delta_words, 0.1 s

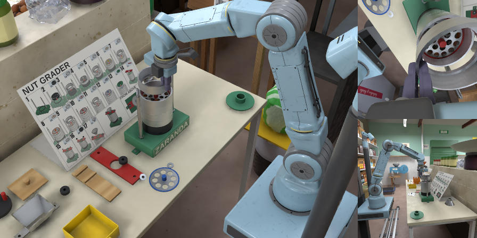R -38 845 1003, 0 100 0, -68 0 74, 3. Base. Camera 1091, 0 70 71, 100 0 0

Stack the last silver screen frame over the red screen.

R down 2 tipaway 0 close 3 B500500500
